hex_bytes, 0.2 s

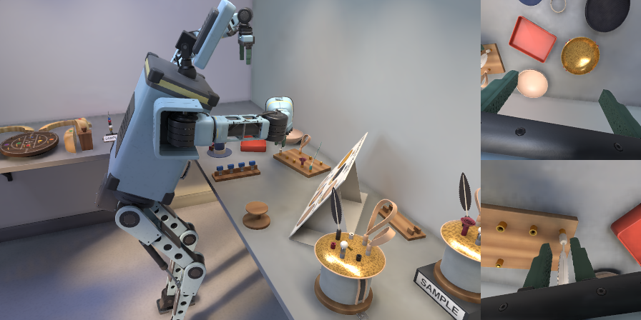R 193 685 1589, 10 98 20, -84 -2 54, 26. L 26 352 1872, 0 100 0, -26 0 97, 110. Base. Camera 774, 0 44 90, 100 -1 0

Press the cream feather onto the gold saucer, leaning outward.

8067FF81B800800800C3C800800800800800800000800800800
